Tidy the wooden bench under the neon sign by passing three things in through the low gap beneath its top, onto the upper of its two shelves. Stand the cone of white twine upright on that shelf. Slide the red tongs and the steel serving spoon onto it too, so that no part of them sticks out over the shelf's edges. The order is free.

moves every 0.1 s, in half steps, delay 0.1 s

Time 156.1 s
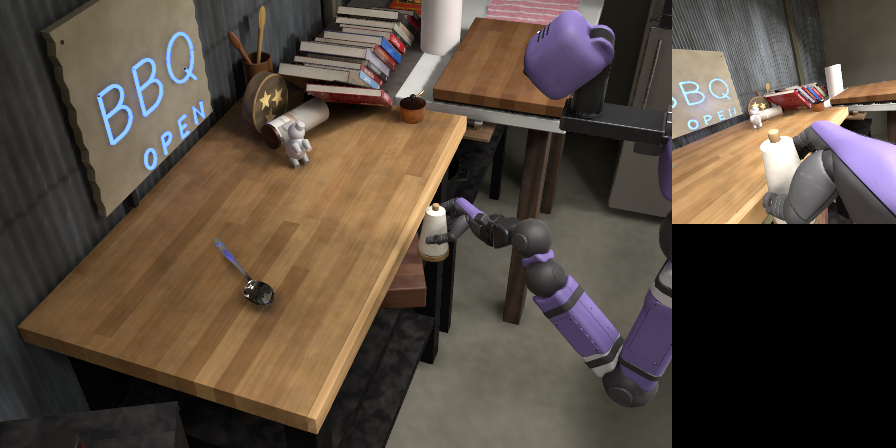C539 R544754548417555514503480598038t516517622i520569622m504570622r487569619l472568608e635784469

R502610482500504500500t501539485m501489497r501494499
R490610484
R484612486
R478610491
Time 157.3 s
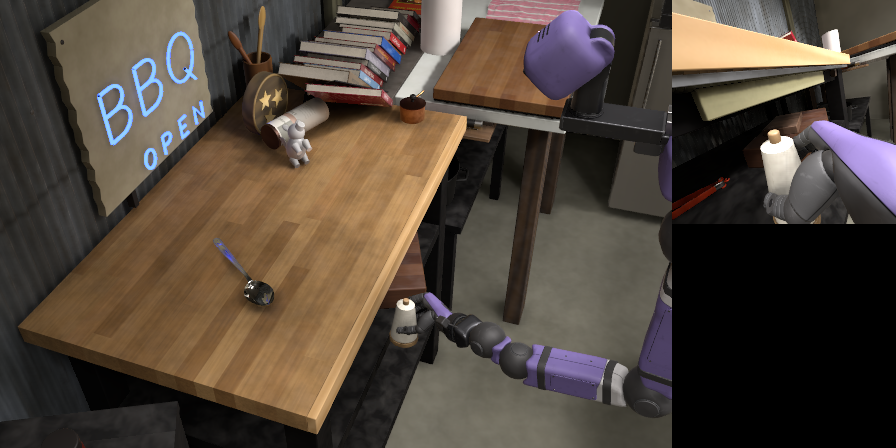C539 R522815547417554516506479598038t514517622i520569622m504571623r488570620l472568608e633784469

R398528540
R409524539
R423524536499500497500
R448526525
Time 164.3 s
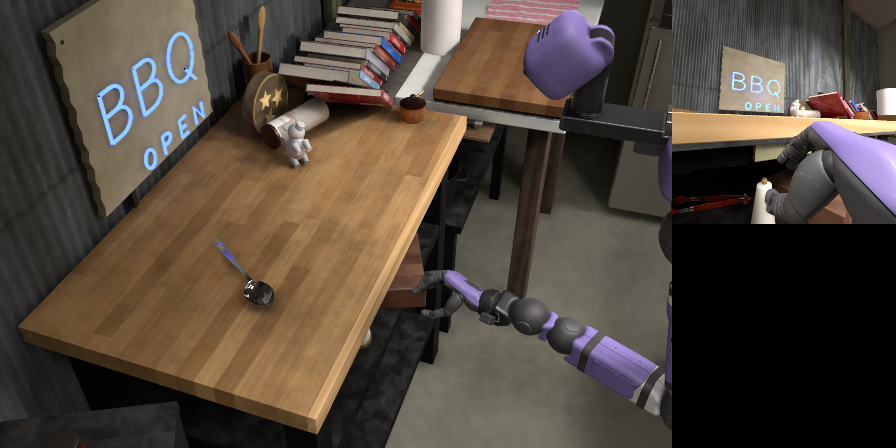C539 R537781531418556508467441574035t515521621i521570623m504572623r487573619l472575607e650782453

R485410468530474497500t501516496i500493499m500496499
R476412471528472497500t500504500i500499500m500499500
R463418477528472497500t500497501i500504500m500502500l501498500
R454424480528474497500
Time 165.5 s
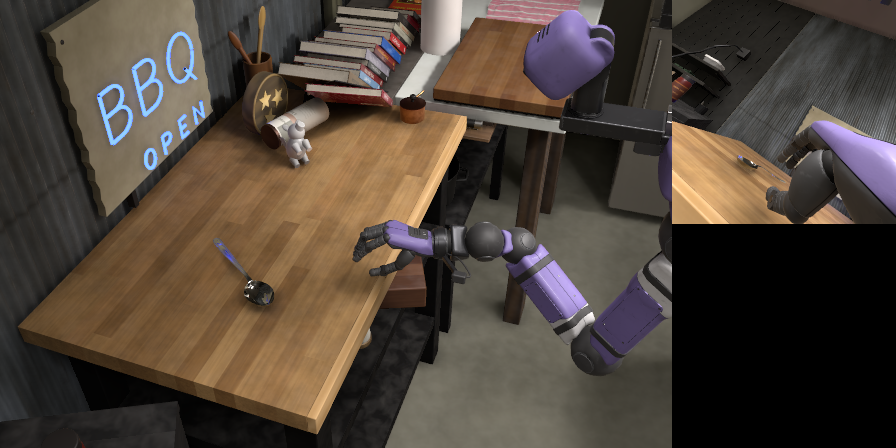C539 R503746521423563497437423501034t515523622i521573623m504573623r487573619l473573607e614778493

R411496502524472485500
R413496503525474483500
R415496503523476482500
R420494501521476480500
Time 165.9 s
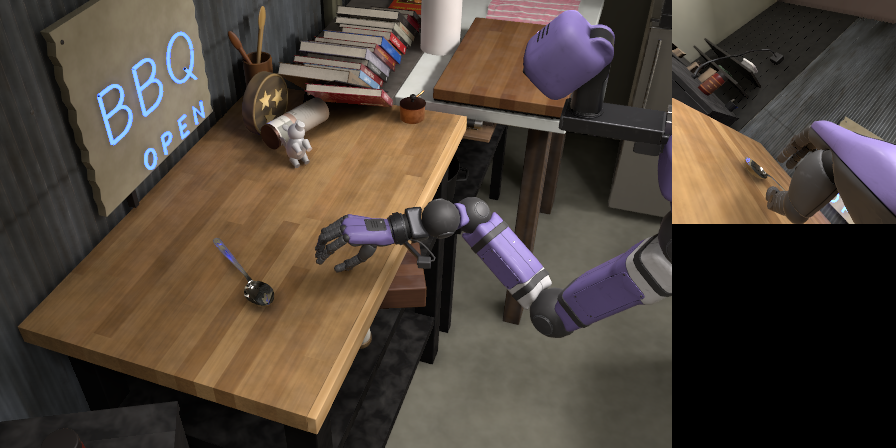C539 R485746522431572495430432476034t515523622i521573623m504573623r487573619l473573607e596765506

R427496499520478479500
R437494500519482481500
R456498500514486484500
R473498499510492489500
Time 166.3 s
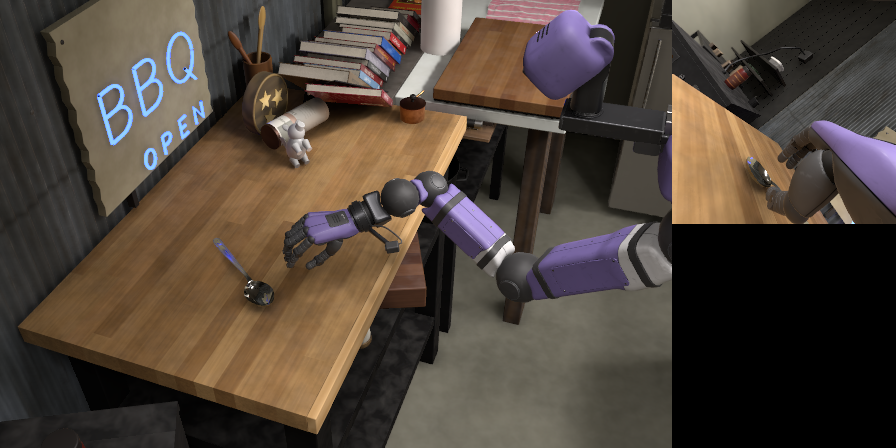C539 R472745521442581496427446459034t515523622i521573623m504573623r487573619l473573607e581750514

R487498500504496495500
R494500498
R500502500500500500500
hold
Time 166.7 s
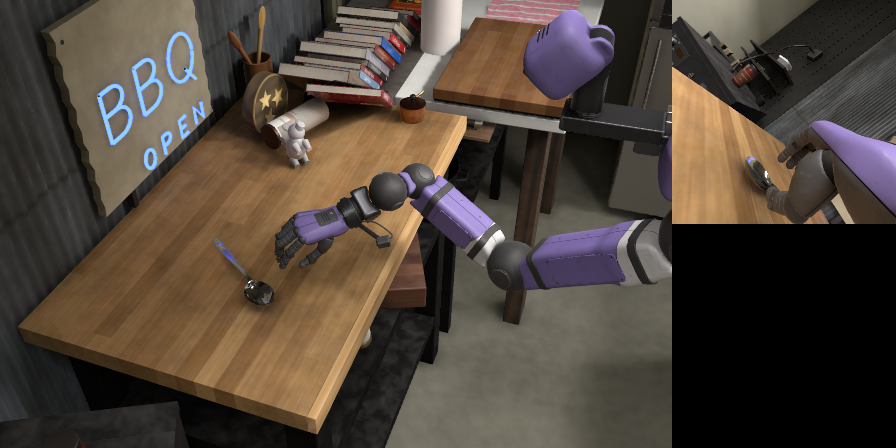C539 R471745521444583497426448456034t515523622i521573623m504573623r487573619l473573607e579747515

hold
hold
B502500500
B510500500
B525500500
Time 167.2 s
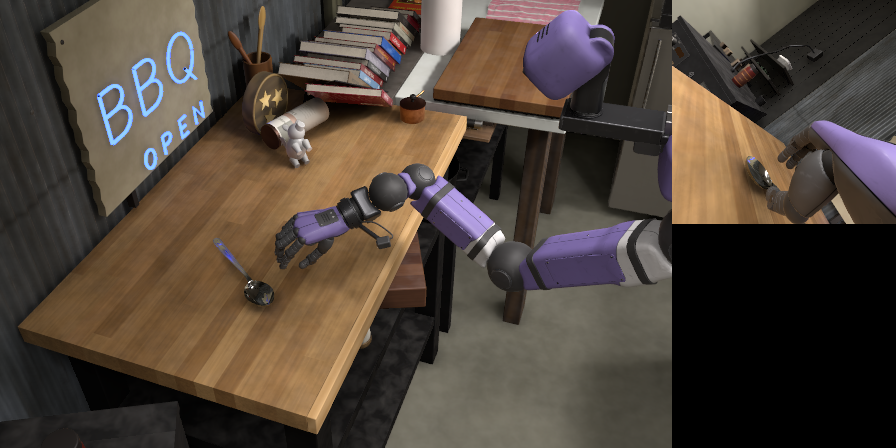C539 R470745522444583497426449456034t515523622i521573623m504573623r487573619l473573607e578747515

B541500500
B550500500
B551500500
R500500500 B542500500
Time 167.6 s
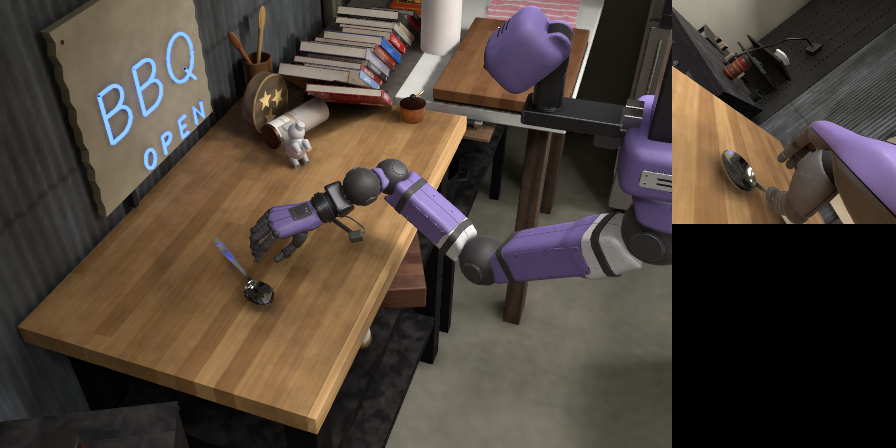C539 R453745529444583497426448456034t515523622i521573623m504573623r487573619l473573607e561747522

B526500500
hold
hold
hold
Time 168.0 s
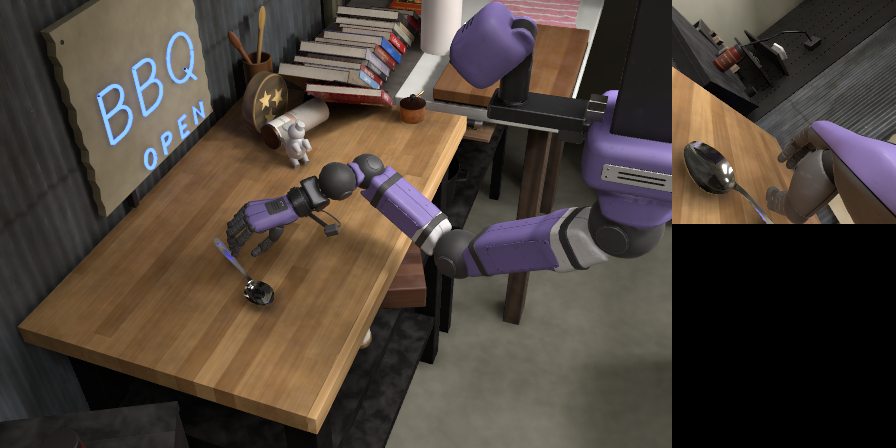C539 R446745531444583497426449456034t515523622i521573623m504573623r487573619l473573607e555747524

hold
hold
hold
R497512497
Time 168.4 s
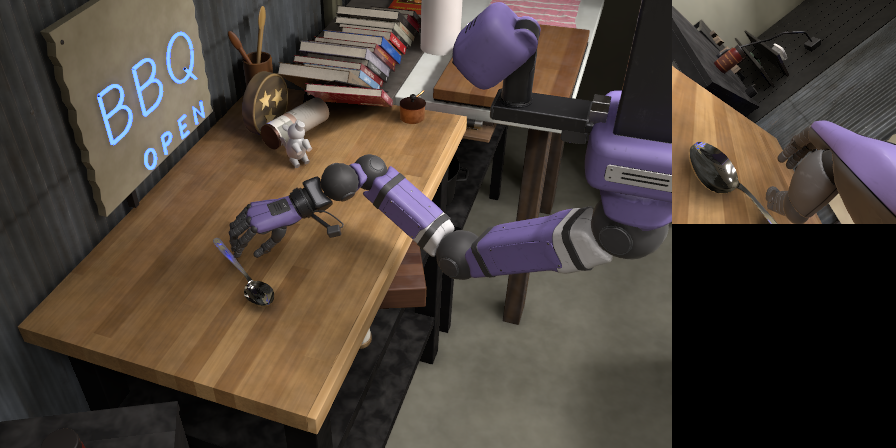C539 R447745531444583497426448456034t515523622i521573623m504573623r487573619l473573607e555747524

R491524495
R486542491500498500500
R482550490
R480550489
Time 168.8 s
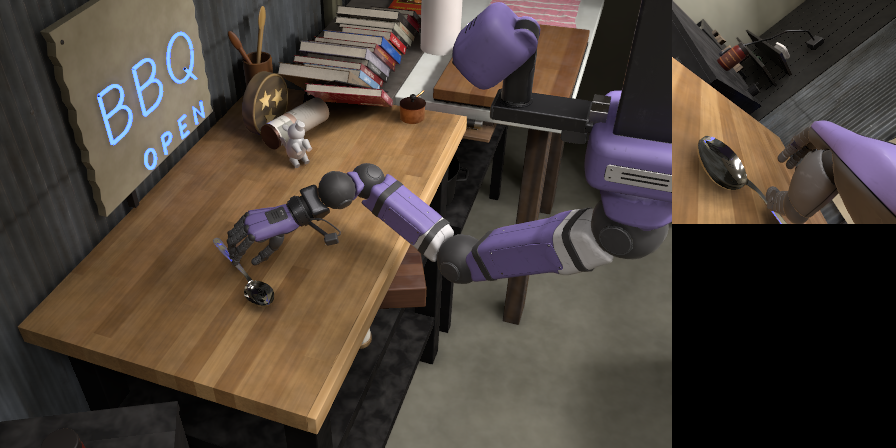C539 R444752530444583496427449456034t515523622i521573623m504573623r487573619l473573607e555749522

R481542487
R485532489
R490524492
hold
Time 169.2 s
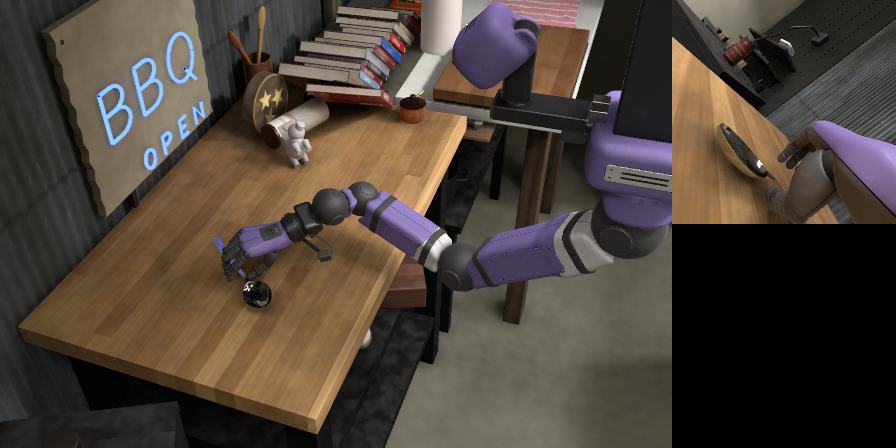C539 R441759528444583497427448456033t515525621i521573623m504573623r487573619l473573607e555751519

R499508497
R499506497t500495501
hold
Rt501494501
Rt501501501i500497500m500496500r500495500l500492501
hold
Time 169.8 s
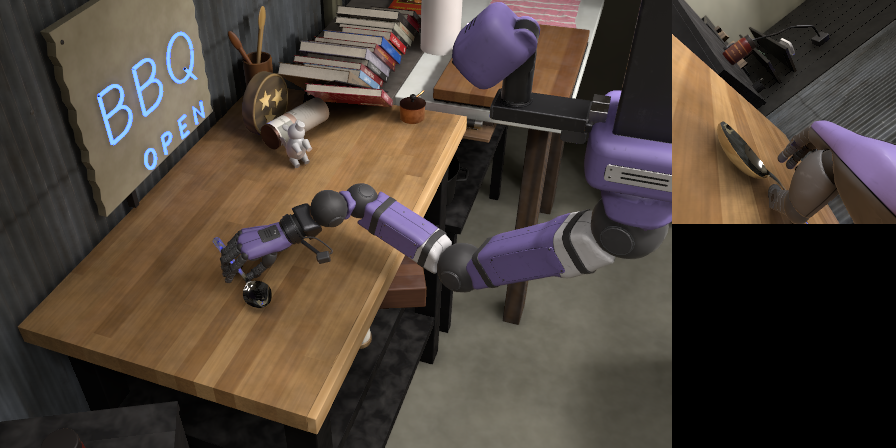C539 R441759527444583497426449456030t514526621i521572623m504572623r487572619l473571608e555751519

Rt501501501i500497500m500496500r500495500
Rt500501501i500497500m500496500r500495500l500502500
Rt500501501i500497500m500496500r500495500l500496500
Rt500502501i500497500m500496500r500495500l500489499
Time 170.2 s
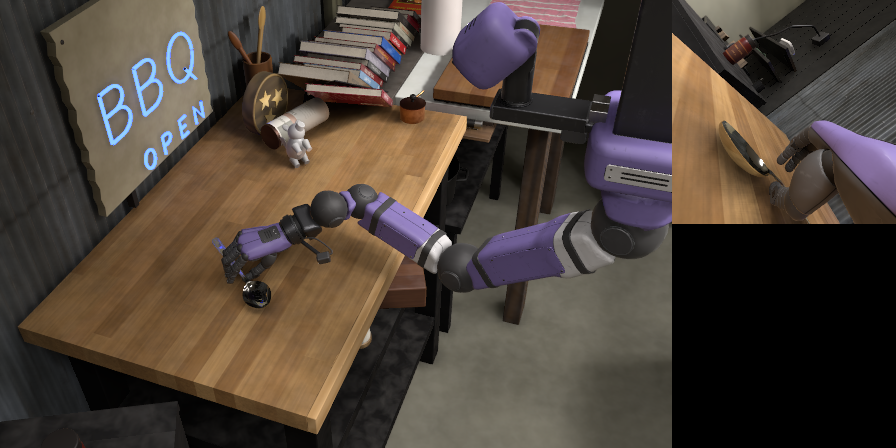C539 R441760527444583497426449456021t514530621i521568623m504566623r487565619l473566608e555751519

Rt501503500i500497500m500496500r500495500l500499500
Rt501503500i500497500m500496500r500495500l500497500
Rt501503500i500497500m500496500r500495500l500494499
R500500500t500503501i500497500m500496501r500495500
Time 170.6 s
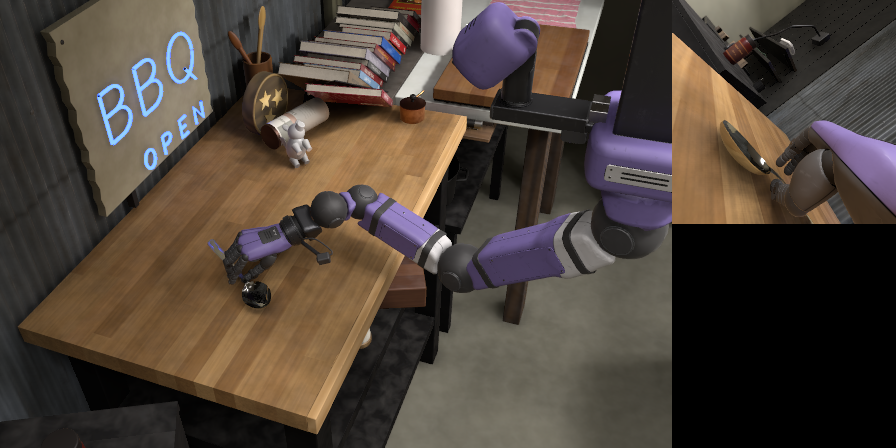C539 R441760527444583497426449456014t515534621i521564623m504561623r487558619l472558608e555752519

Rt500503500i500496499m500496500r500495500
Rt500504500i500496499m500495500r500495500
Rt500505500m500494500
Rt500499500i500500501m500495500
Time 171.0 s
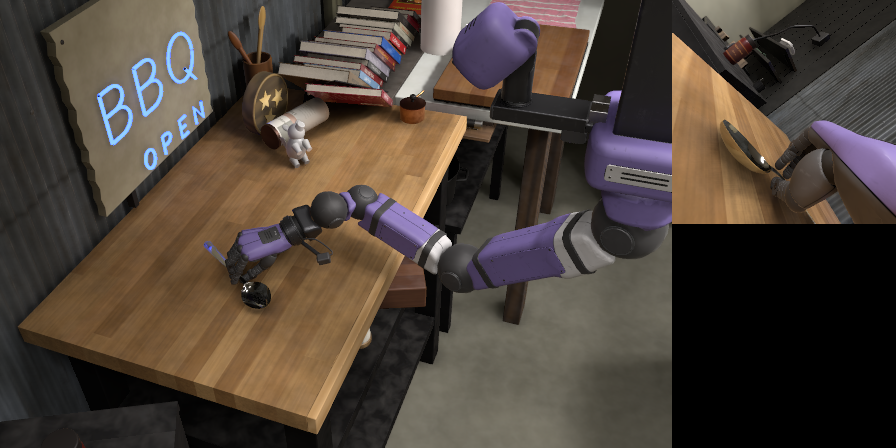C539 R441760527444583496427449456005t515537622i521560622m504555623r487552619l472554607e555752519

Rm500499500
hold
Ri500497499
Rt500501500i500496499
Ri500499500
Ri500502501
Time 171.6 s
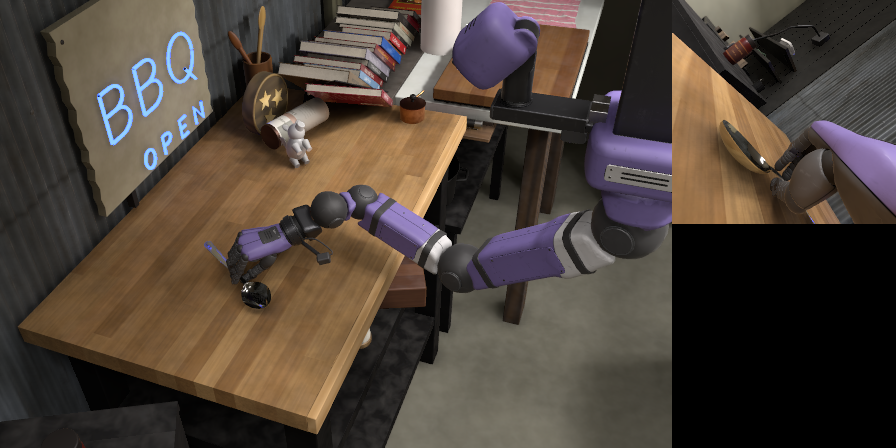C539 R441760527444583496427449456006t515536622i521558622m504555623r487552619l472554607e555752519

Ri500501501
Ri500497499
Ri500496499
hold
Ri500503501
Ri500499500
hold
Ri500496499
Rt500503499i501500500m500499499
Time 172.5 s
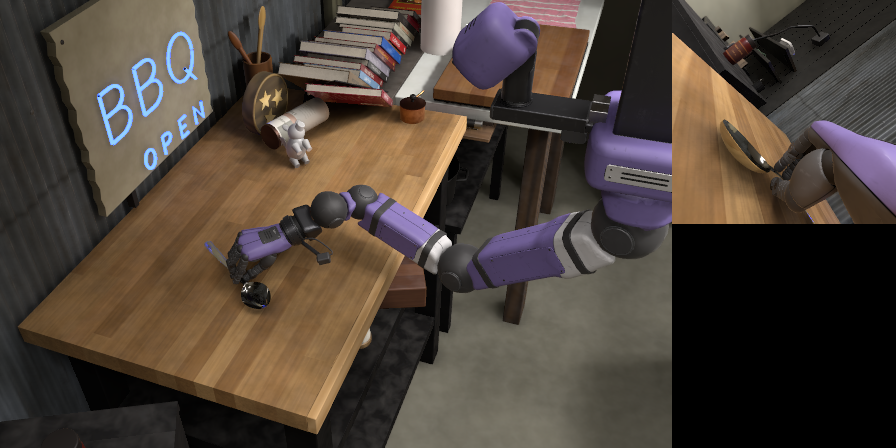C539 R441760527444583496427449456004t515536622i521554621m504555623r487552619l472554607e555752519

Rt501511497i500497499m500496499
Rt502517494i499494498m501495498r500497500l500498500
Rt502520492i499491497m501493497
R502500501t502516493i499491497
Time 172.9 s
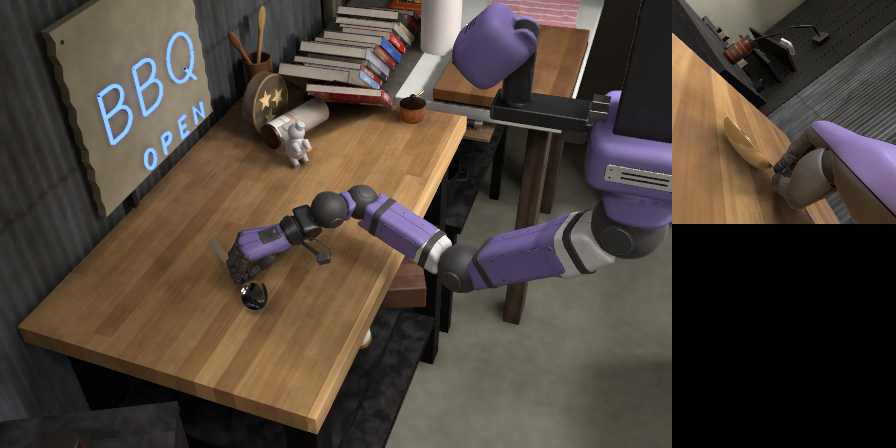C539 R441760527444583497427449456000t516541621i521554621m504554623r487550620l472552607e555752519

R504502501t501516493i499489496m500492496r500498500l500498500
R503504503m500492497r501497499
R505504504
R505504504i500491497m501493497r501497499
